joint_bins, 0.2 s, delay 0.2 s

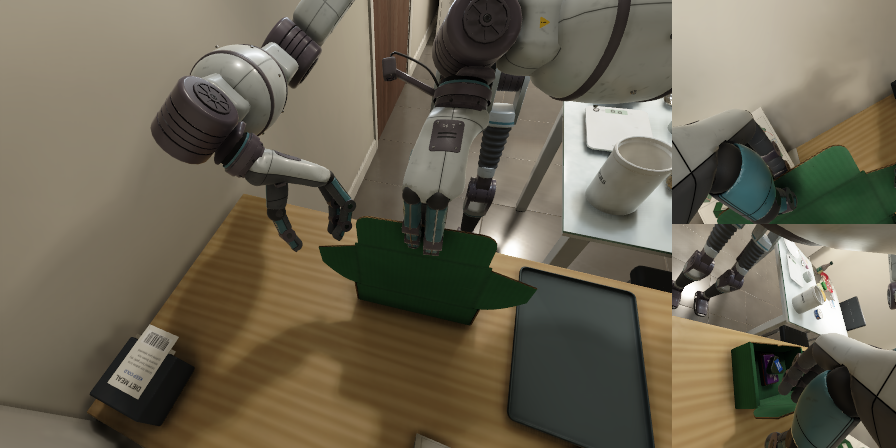R joints 60 28 -32 71 84 -103 -118, 765 -197 1051, 37 25 -90, -72 68 -11, 50, tips 21 23 153, 30 93 154, 6 94 154. L joints 81 27 -79 101 30 -84 77, 760 -21 1112, 21 1 -98, -98 -7 -21, 0, tips 22 -45 154, 30 -65 155, 6 -66 155. Torso joints 569. Base. Camera 1033 13 1500, -52 -32 -79, -37 92 -13

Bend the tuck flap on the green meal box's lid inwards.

129 128 128 128 128 128 128 108 128 128 128 128 128 128 128 128 128 122 132 112 143 75 126 151 0 128 126 127 128 129 128 128 129 128 127 128 128 128
